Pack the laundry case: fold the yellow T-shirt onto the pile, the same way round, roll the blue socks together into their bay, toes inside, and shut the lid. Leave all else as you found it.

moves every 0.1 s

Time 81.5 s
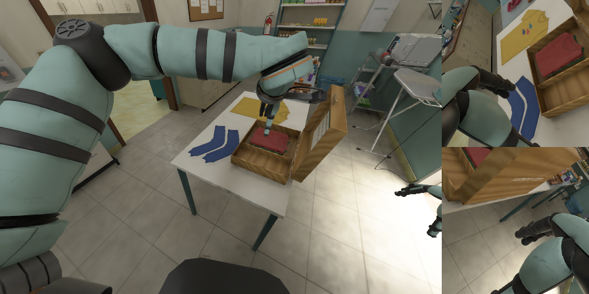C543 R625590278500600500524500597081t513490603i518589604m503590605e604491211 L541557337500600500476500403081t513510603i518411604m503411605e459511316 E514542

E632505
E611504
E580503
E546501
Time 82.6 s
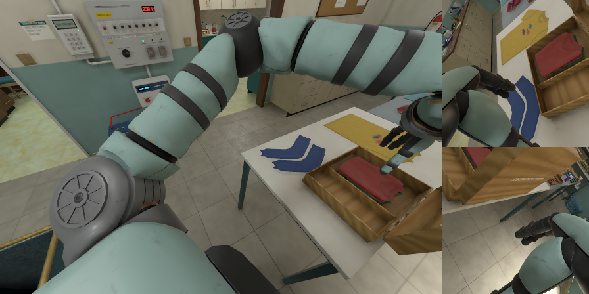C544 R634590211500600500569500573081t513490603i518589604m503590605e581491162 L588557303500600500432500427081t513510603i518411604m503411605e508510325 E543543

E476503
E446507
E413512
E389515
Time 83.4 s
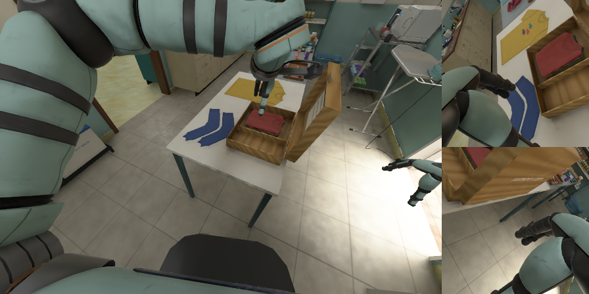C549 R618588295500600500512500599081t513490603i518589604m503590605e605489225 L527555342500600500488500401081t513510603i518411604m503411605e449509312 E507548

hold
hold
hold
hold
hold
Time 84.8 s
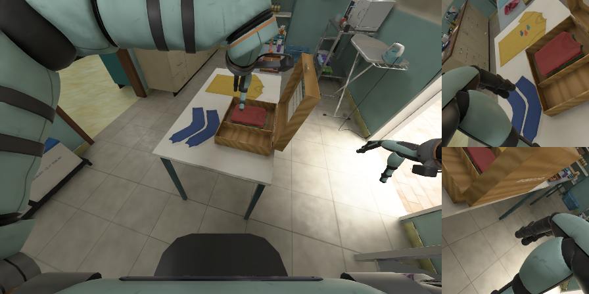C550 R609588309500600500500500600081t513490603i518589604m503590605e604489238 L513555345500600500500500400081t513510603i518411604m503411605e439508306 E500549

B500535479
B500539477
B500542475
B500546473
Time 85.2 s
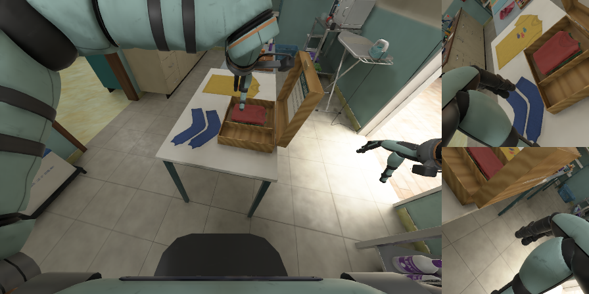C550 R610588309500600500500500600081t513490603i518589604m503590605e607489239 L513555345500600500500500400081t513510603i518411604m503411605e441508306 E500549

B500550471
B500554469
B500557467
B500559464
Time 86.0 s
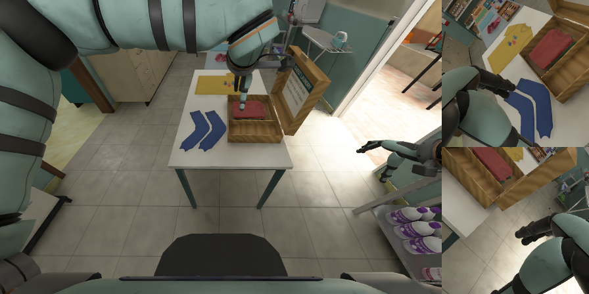C550 R610588309500600500500500600081t513490603i518589604m503590605e608489240 L514555345500600500500500400081t513510603i518411604m503411605e442508306 E500549

B501569459
B501571458
B501572457
B501573456
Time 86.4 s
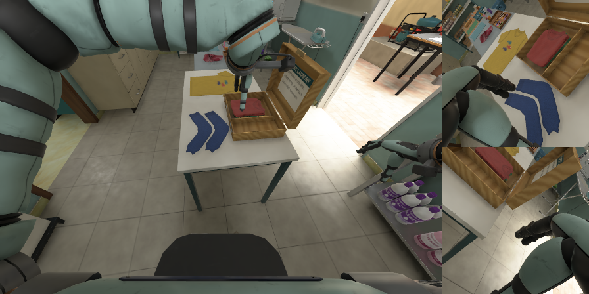C550 R610588309500600500500500600081t513490603i518589604m503590605e605489238 L514555345500600500500500400081t513510603i518411604m503411605e440508307 E500549

B501573457
B501573457
B501573457
B501572457
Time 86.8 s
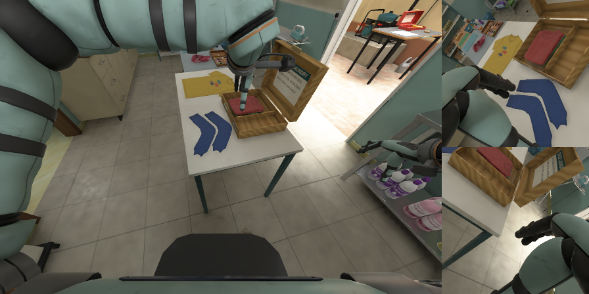C550 R610587309500600500500500600081t513490603i518589604m503590605e609489240 L514555345500600500500500400081t513510603i518411604m503411605e443508306 E500549

B500572458
B500571459
B501568459
B501566460
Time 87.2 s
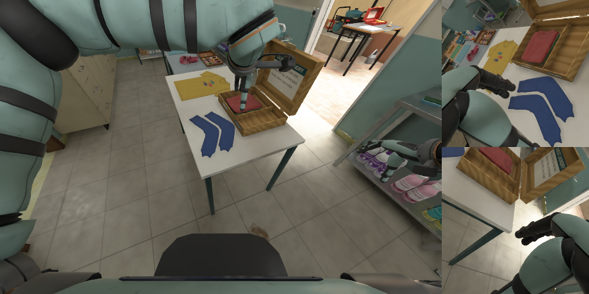C550 R610587309500600500500500600081t513490603i518589604m503590605e609489240 L514555345500600500500500400081t513510603i518411604m503411605e443508306 E500549

B501565462
B500563463
B500560464
B500557466
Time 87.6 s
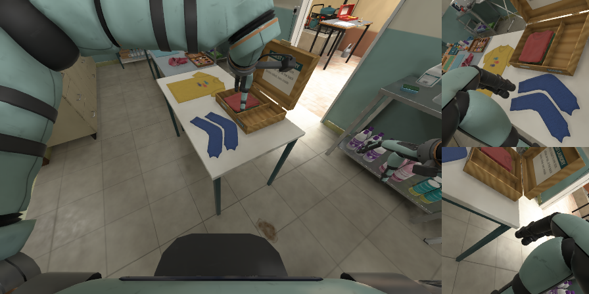C550 R610588309500600500500500600081t513490603i518589604m503590605e609489240 L514555345500600500500500400081t513510603i518411604m503411605e443508306 E500549

B500554468
B500551470
B500548472
B500544475
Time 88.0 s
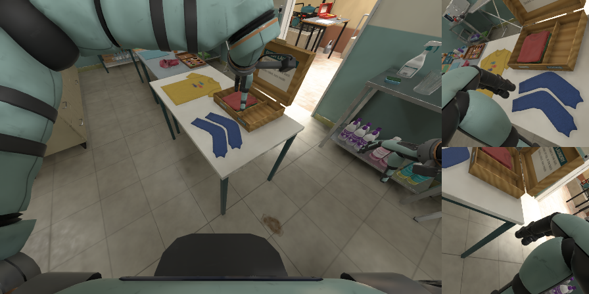C550 R610587309500600500500500600081t513490603i518589604m503590605e608489239 L514555345500600500500500400081t513510603i518411604m503411605e442508306 E500549

B500539477
B500535479
B500531481
B500527484
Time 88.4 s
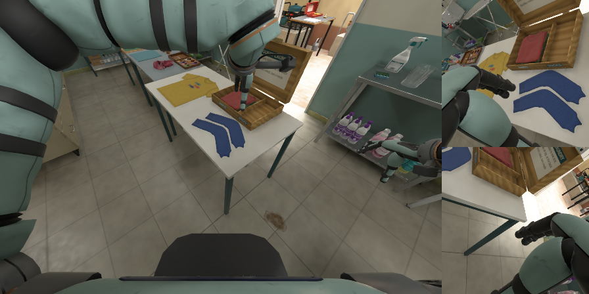C550 R610587309500600500500500600081t513490603i518589604m503590605e607489239 L514555345500600500500500400081t513510603i518411604m503411605e442508306 E500549

B500523487
B500518489
B499514492
B499509495
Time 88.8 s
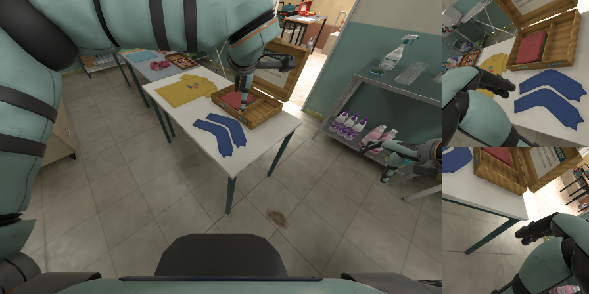C550 R610587309500600500500500600081t513490603i518589604m503590605e606489238 L514555345500600500500500400081t513510603i518411604m503411605e441508306 E500549

B500504497
B501502499
B502504499
B503507497
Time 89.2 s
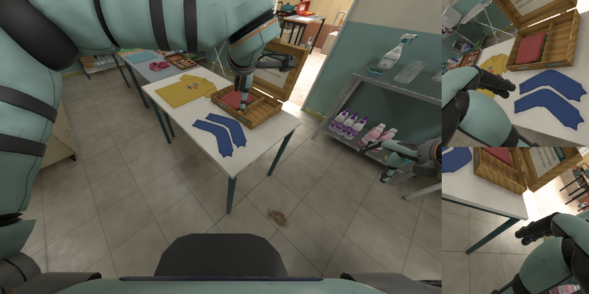C550 R610588309500600500500500600081t513490603i518589604m503590605e604489238 L514555345500600500500500400081t513510603i518411604m503411605e439508306 E500549

B505511495
B507515493
B509519491
B510522490
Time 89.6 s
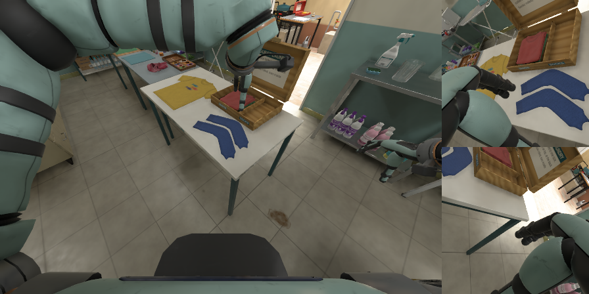C550 R609587309500600500500500600081t513490603i518589604m503590605e606489238 L513555345500600500500500400081t513510603i518411604m503411605e440508306 E500549

B512525488
B513529486
B515532485
B516535484
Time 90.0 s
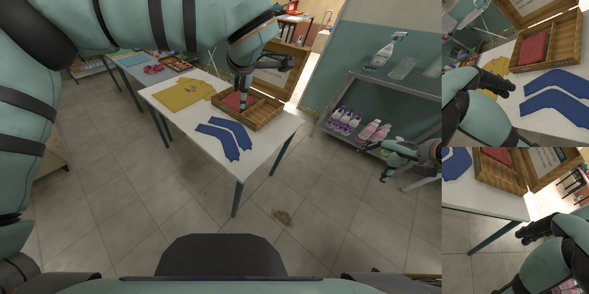C550 R610588309500600500500500600081t513490603i518589604m503590605e606489238 L514555345500600500500500400081t513510603i518411604m503411605e440508305 E500549

B518538483
B519541481
B521545479
B522547478
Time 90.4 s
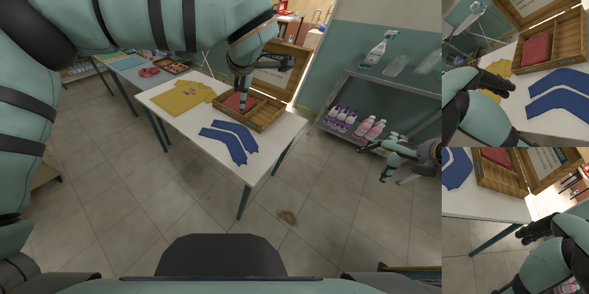C550 R610588309500600500500500600081t513490603i518589604m503590605e607489238 L514555345500600500500500400081t513510603i518411604m503411605e441508305 E500549

B523549477
B524551477
B526554475
B527556474
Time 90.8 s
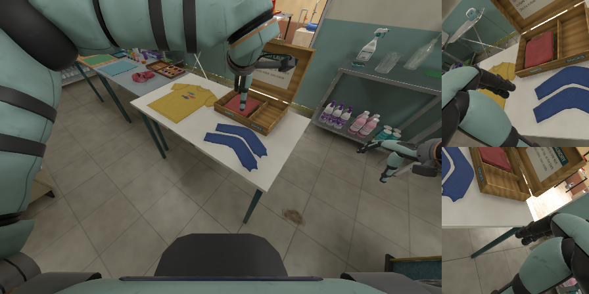C550 R610588309500600500500500600081t513490603i518589604m503590605e608489238 L514555345500600500500500400081t513510603i518411604m503411605e442508305 E500549

B527558474
B528560473
B529561471
B530562471
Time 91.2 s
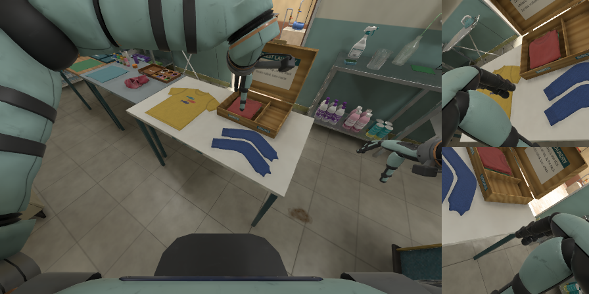C550 R610588309500600500500500600081t513490603i518589604m503590605e605489238 L514555345500600500500500400081t513510603i518411604m503411605e440508307 E500549

B530563471
B531565470
B532565469
B532566469
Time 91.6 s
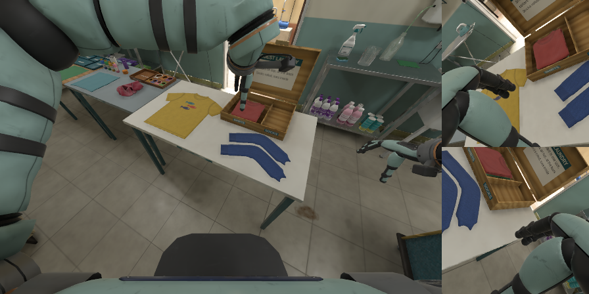C550 R610588309500600500500500600081t513490603i518589604m503590605e609489238 L514555345500600500500500400081t513510603i518411604m503411605e443508304 E500549

B532567469
B532567469
B532567469
B532566469
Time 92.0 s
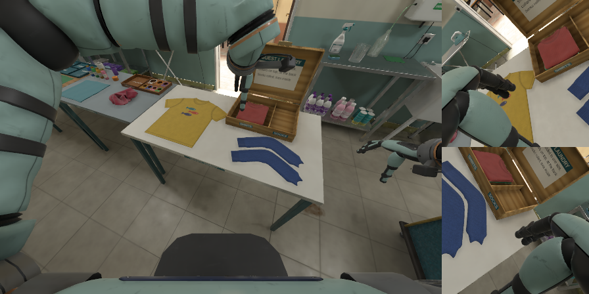C550 R610587309500600500500500600081t513490603i518589604m503590605e609489238 L514555345500600500500500400081t513510603i518411604m503411605e443508304 E500549

B532566469
B531566470
B530564470
B531564470
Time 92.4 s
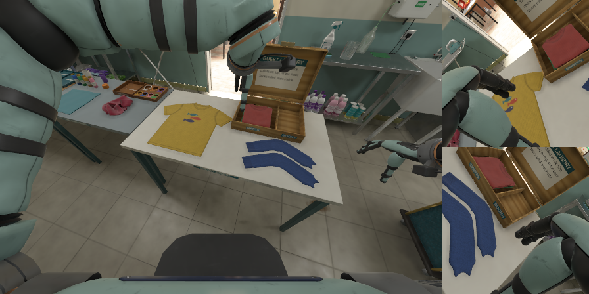C550 R610588309500600500500500600081t513490603i518589604m503590605e605489238 L514555345500600500500500400081t513510603i518411604m503411605e440508306 E500549

B530563471
B529561472
B529560472
B528559473
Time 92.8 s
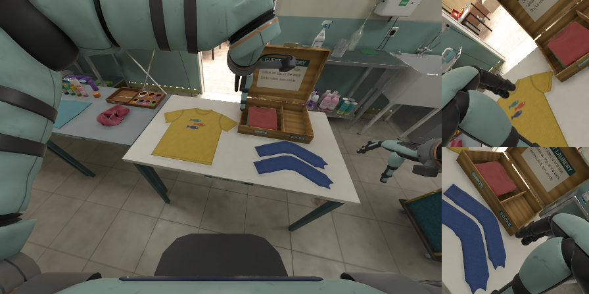C550 R610587309500600500500500600081t513490603i518589604m503590605e606489238 L514555345500600500500500400081t513510603i518411604m503411605e440508306 E500549

B527556474
B526554475
B525552476
B523550477
